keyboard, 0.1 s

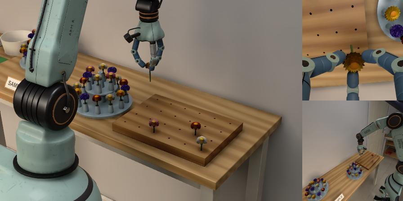R -9 676 1471, 1 100 -1, -27 1 96, 27, tips 0 -20 147, 20 12 147, -19 11 146. Base. Camera 1713, 0 48 88, 100 1 0

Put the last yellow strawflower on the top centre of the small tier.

> a21 r6 w9 x15
